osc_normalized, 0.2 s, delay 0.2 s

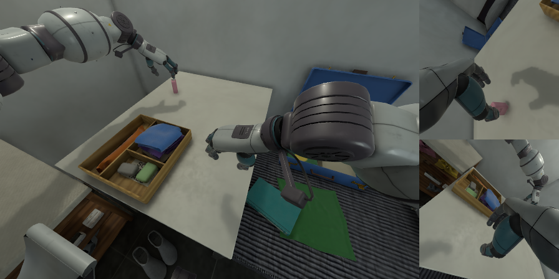R 464 63 161, 22 4 -97, 12 99 7, 55, tips 22 20 153, 29 96 155, 6 96 154. L 872 552 160, 40 9 -91, -23 97 0, 74, tips 21 -11 153, 30 -105 155, 6 -105 154. Base. Head 22 49. Camera 236 29 501, 61 25 -75, 37 -93 0

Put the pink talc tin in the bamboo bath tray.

[0.000, 0.000, 0.000, 0.000, 0.000, 0.000, 0.07, 0.000, 0.000, 0.000, 0.000, 0.000, 0.000, 0.000, 0.000, 0.000, 0.083, 0.024, -0.020, 0.008, 0.003, 0.032, -0.25, 0.000, 0.000, 0.000, 0.000, 0.000, 0.000, 0.000, 0.000, 0.000, 0.000, 0.000, 0.000, 0.000, 0.000]
